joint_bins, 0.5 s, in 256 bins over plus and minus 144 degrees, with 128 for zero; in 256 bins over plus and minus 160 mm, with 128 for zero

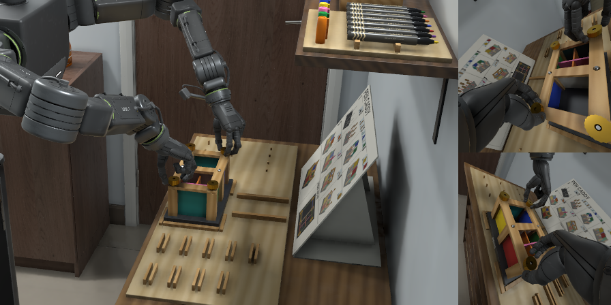R joints 95 46 -117 127 42 -48 67, 442 -86 119, -1 0 -100, 82 57 -1, 32, tips 12 17 105, 20 62 105, 6 62 105, -8 33 55, -17 32 50. L joints 96 40 -117 104 70 -34 32, 531 91 117, -3 2 -100, -72 69 3, 17, tips 16 -26 103, 20 -55 105, 5 -57 104, -8 -34 49, -18 -34 45. Torso joints 790. Base. Camera 726 -1442 868, -11 89 -44, 99 14 4

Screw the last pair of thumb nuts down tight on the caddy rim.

129 128 128 128 129 128 128 102 128 128 128 128 128 128 128 128 128 128 128 128 128 128 128 119 127 141 116 155 114 77 63 128 140 131 129 119 130 128 124 129 129 128 128 128 129 128 125 128 128 128
